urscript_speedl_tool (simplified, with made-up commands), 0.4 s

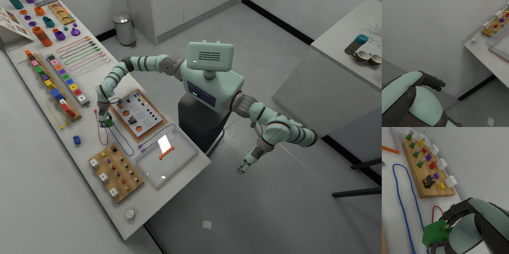R -433 941 473, -1 100 0, -33 -1 -95, 34, tips 13 12 105, 20 59 105, 5 59 105. L 271 713 193, 0 100 0, 59 0 81, 81, tips 13 10 103, 18 -89 104, 3 -90 105. Base. Camera 1019, 5 90 44, 100 -6 0

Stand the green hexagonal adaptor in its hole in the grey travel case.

right: speedl(in_tool([0.082, -0.230, -0.006, 0.00, 0.00, -0.02]), a=5)
right: rq_move(194)
right: set_thumb([0.000, 0.000, 0.000])
right: set_index([0.000, 0.000, 0.000])
right: set_middle([0.000, 0.000, 0.000])
left: speedl(in_tool([0.001, 0.001, -0.001, 0.00, 0.00, 0.00]), a=5)
left: rq_move(0)
left: set_thumb([0.000, 0.000, 0.000])
left: set_index([0.000, 0.000, 0.000])
left: set_middle([0.000, 0.000, 0.000])
set_base([0.000, 0.000, 0.000])
